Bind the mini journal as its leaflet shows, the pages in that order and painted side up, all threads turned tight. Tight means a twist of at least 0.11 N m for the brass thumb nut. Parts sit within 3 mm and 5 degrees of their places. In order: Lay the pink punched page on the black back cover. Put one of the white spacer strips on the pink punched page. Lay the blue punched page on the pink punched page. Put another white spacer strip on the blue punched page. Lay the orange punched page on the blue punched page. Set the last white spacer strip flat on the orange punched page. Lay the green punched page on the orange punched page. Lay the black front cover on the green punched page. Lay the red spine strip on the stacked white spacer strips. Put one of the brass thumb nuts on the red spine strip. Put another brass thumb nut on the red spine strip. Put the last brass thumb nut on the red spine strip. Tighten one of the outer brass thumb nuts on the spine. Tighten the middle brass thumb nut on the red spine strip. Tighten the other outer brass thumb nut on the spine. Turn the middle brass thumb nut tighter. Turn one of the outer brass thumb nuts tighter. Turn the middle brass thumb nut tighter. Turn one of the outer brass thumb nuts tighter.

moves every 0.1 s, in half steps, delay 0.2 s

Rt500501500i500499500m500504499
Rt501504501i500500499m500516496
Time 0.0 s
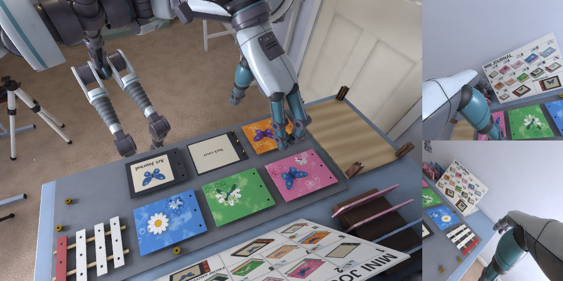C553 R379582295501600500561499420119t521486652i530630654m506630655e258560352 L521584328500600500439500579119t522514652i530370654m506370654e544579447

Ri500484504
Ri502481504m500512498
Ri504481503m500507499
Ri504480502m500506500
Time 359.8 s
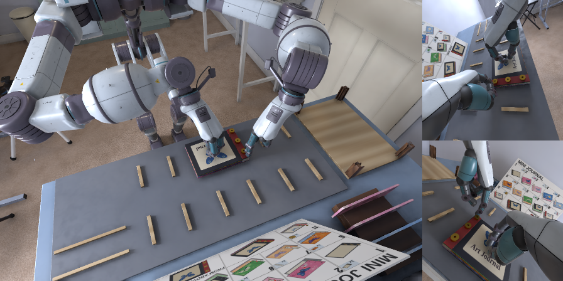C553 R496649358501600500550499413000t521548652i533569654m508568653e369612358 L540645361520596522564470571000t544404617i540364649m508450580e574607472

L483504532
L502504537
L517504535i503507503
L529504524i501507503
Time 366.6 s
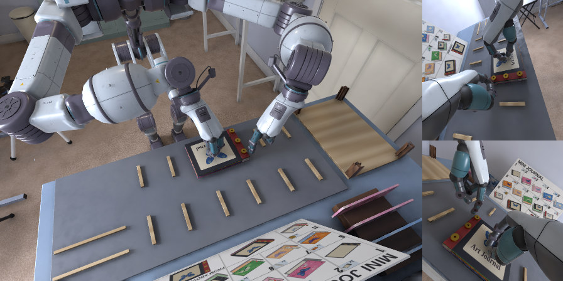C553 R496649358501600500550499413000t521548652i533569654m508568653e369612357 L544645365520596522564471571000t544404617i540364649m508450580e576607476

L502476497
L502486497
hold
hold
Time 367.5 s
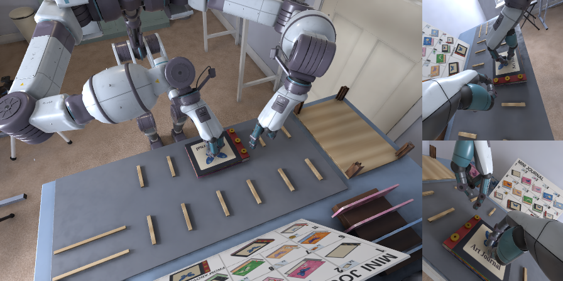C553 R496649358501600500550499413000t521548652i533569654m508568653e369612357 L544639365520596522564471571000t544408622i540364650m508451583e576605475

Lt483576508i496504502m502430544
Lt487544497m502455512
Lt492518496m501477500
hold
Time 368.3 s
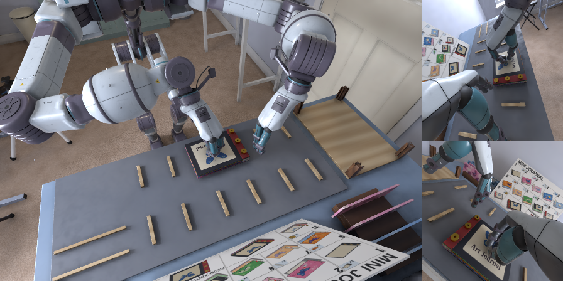C553 R496649358501600500550499413000t521548652i533569654m508568653e369612357 L544639365520596522564471571119t522513652i534370654m509370654e576605475

L497502498t500488501i500510500m500511500
L494504498498498503500i500510500m500511500
L492504497498498503500t500494500i500510500m500511500
L492504497495498504500i500511500m500511500
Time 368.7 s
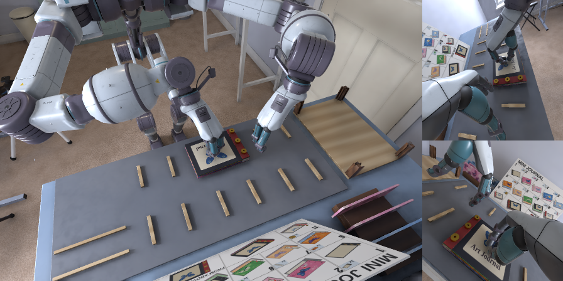C553 R496649358501600500550499413000t521548652i533569654m508568653e369612357 L543638365519596521564472571099t522502654i533383655m509383655e576605475

L489502498495498504500t500500498i500511500m500511500
L488504499495498504500t500496499i500511500m500511500
L487504498494498506500t500492500i500510500m500511500e504500512
L485504497494498506500t500490500i500510500m500511500
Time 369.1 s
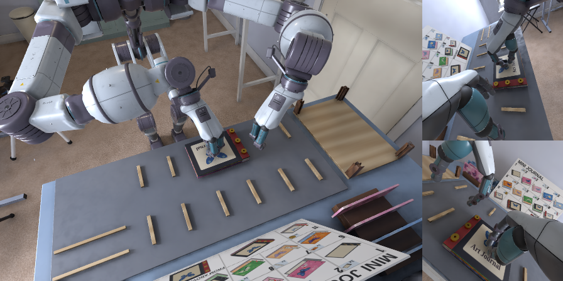C553 R496649358501600500550499413000t521548652i533569654m508568653e369612357 L541638365517597518564476573080t522497653i533397655m509397655e576606477

L484504499494498506500t500489500i500511500m500511500
L481506499493498507500t500489500i500511500m500511500
L483504501493498507500t500489500i500511500m500511500
L481506499493498507500t500489500i500506500m500507500
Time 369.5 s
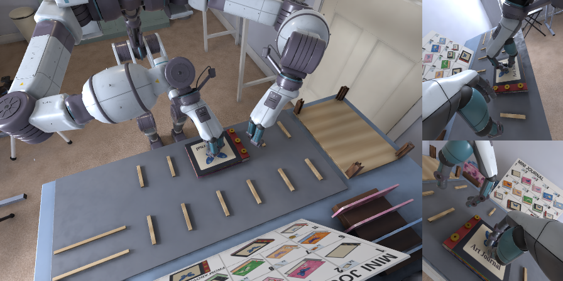C553 R496649358501600500550499413000t521548652i533569654m508568653e369612358 L537639365513598513563481575055t522485653i533410655m509411655e577607479

L481508499493496507500t500489500i500506500m500505500
L479508498493496507500t500489500i500505500m500504500
L482508498493496507500t500489500
L481510499493498507500t500496499i500504499m500503499
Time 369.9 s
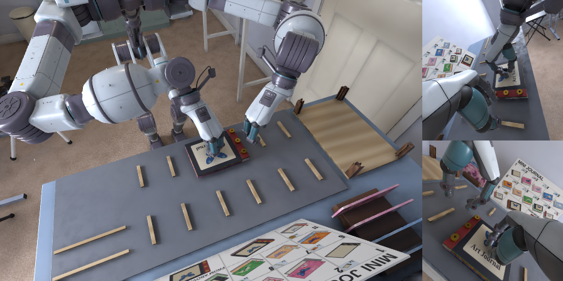C553 R496649358501600500550499413000t521548652i533569654m508568653e369612358 L532639365508599508562489578032t522472653i533419655m509420655e577609483

L481510499491498506500t501487496i499508497m499508497
L481510499491498506500t499499500i500499500m499500500
L481512499493498507500t499500500i500499500m500499500
L482512498493498507500t500492498i500503499m500503499
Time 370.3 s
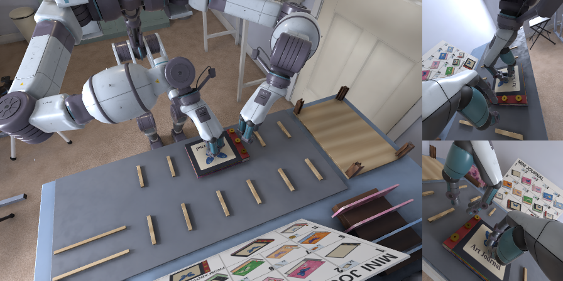C553 R496649358501600500550499413000t521548652i533569654m508568653e369612358 L528640365504600502561496579014t522461652i533427653m509426653e578612486

L482510498493496507500t500501501i500498501m501498501
L484512499494496506500t500500501i500499500m500499500
L487510498494498506500t499504502i501496501m500496501
L488510499495498504500
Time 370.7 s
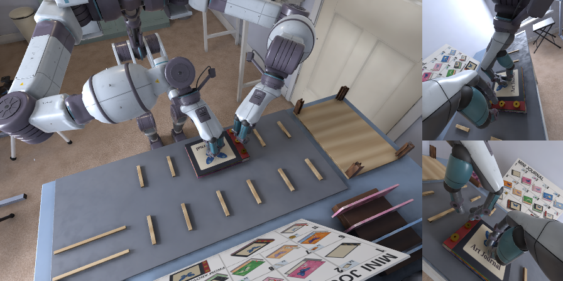C553 R496649358501600500550499413000t521548652i533569654m508568653e369612358 L523642365499600497559503581013t522459652i533425654m509425654e578614489

L489510498497498505500m500499501
L489510498497500505500
L491510496495500504500
L494508498
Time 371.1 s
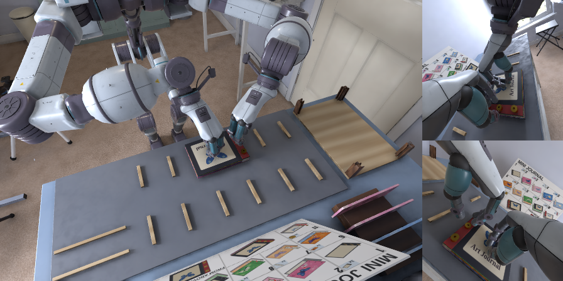C553 R496649358501600500550499413000t521548652i533569654m508568653e369612358 L520643365496600493558508581018t521461653i534423654m509422654e578616491

L497506498499498502500
L497506498499498502500
Le502496504
hold
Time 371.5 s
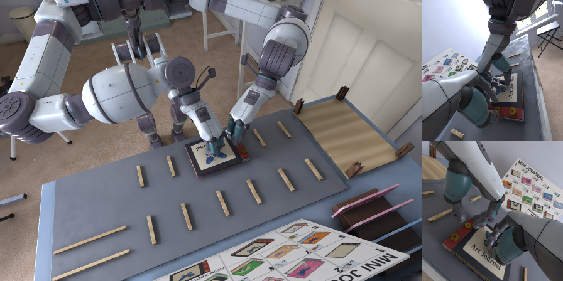C553 R496649358501600500550499413000t521548652i533569654m508568653e369612358 L519644365495599491557510581018t521461653i534423654m509422655e578617492

hold
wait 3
L502506497
L502510497
L501514498
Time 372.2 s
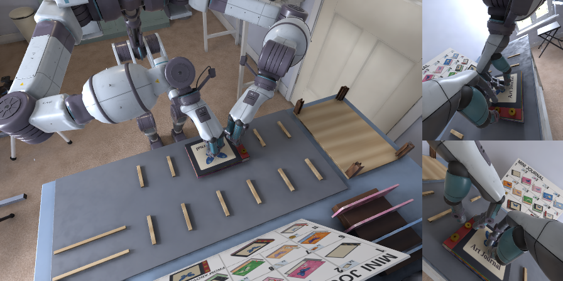C553 R496649358501600500550499413000t521548652i533569654m508568653e369612357 L518644365494599491557511581018t521461653i534423654m509422655e579617493

L499514497
L501514498
L502514497
L502514497
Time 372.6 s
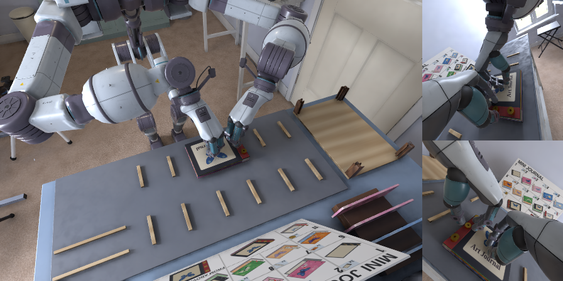C553 R496649358501600500550499413000t521548652i533569654m508568653e369612357 L518646365494599491557511581018t521461653i534423654m509422655e578618493

L502512497
L502510497
L502510497
L501510498
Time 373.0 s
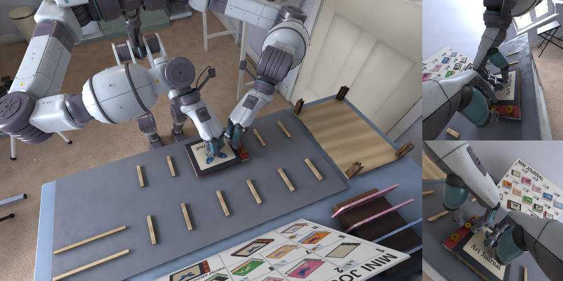C553 R496649358501600500550499413000t521548652i533569654m508568653e369612357 L518648365494599491557511581018t521461653i534423654m509422655e578619493

L501510498
L502508497
L502504497
hold
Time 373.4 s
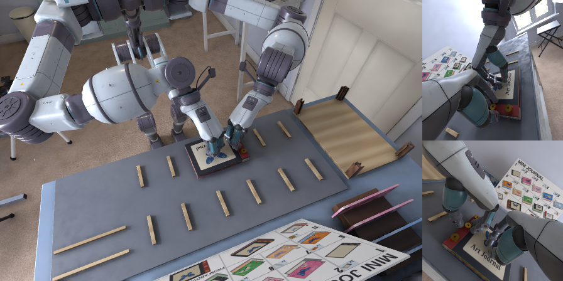C553 R496649358501600500550499413000t521548652i533569654m508568653e369612357 L518650366494599491557511581018t521461653i534423654m509423654e578619494

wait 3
Lm501500500
hold
L502502497
hold
hold
Lm499500500
hold
hold
Lt500497500i500502500m500503500
Lt500495500i500504500m500505500
Lt500495500m500505500
Lt500495500i500504500m500505500
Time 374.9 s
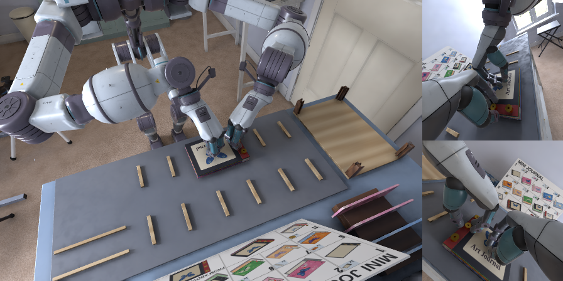C553 R496649358501600500550499413000t521548652i533569654m508568653e369612357 L518649366494599491557511581016t521460653i534424654m509424655e578619494

Lt501500500i500504500m500505500
Lt500501500i499500500m500505500
Lt501494498i499502499m500502499
Lt502480494i498508497m499506496
Lt503468488i498514495m499512493
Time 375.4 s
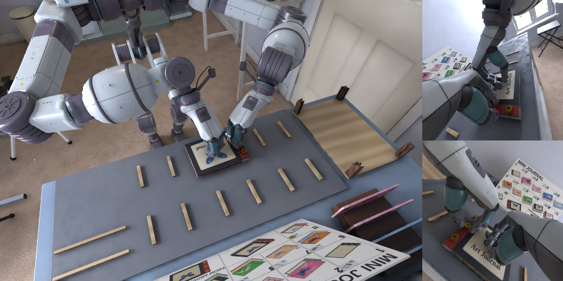C553 R496649358501600500550499413000t521548652i533569654m508568653e369612357 L518649365494599491557511581010t521459654i534427655m509430655e578619494

Lt503468487i497515494m499512493
L501502496501504503500t504467485i497517493m499513493
L501502496501520503500t504466485m499514493
L502502494500534500500
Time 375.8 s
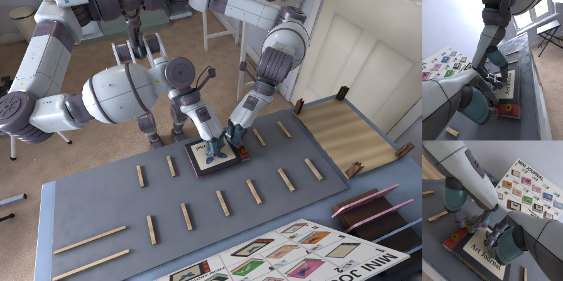C553 R496649358501600500550499413000t521548652i533569654m508568653e369612357 L518649366494599491557511581004t521454653i534428654m509432653e578619494

L500502493500540500500t505468486
L500500493500540500500t507469486i495517493m500506497
L498500492502540501500i495518493m500501500
L498500492502540501500
